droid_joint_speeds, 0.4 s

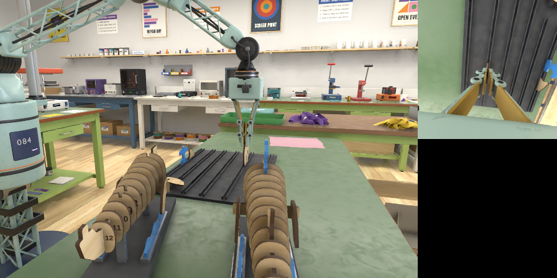R joints -12 63 63 0 54 102, 1017 205 118, 0 0 -100, -100 0 0, 4. Torso joints 150. Camera 1202 -857 363, -29 93 -22, 95 30 0

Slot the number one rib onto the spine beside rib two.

[0.01, -0.12, 0.00, 0.00, 0.12, -0.01, 1.00, 0.000]
